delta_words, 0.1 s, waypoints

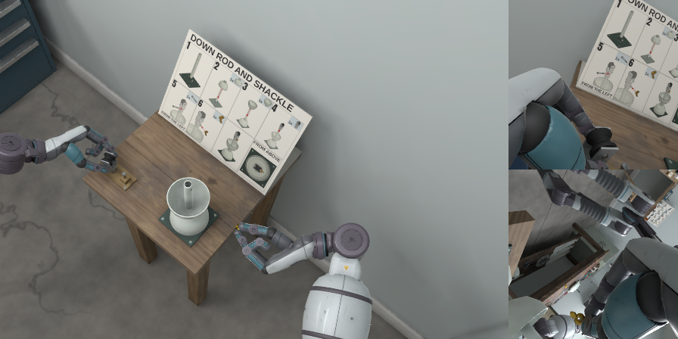R 95 1144 366, -83 2 56, -52 34 -78, 0, tips 22 48 153, 25 67 155, 9 56 78. L -274 1303 617, 80 52 -28, -33 0 -94, 15, tips 21 -30 153, 23 -77 155, 9 -55 92. Base. Camera 1368, 10 90 42, 99 -11 0

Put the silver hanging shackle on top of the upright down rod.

R left 1 tipaway 0 open 1t501506498i501494498m500500500 L right 3 up 31 near 1 ccw 1 close 15t502479495i503519494m500500494 B500500500
